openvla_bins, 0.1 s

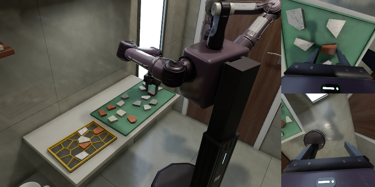R 469 -316 1551, -4 83 56, 82 -29 48, 110. L 75 -15 1579, -3 83 56, 86 30 -40, 62. Base. Camera 908, 3 -83 -56

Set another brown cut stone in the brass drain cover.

128 128 128 128 128 128 255 128 128 129 128 128 128 143 128 128 128
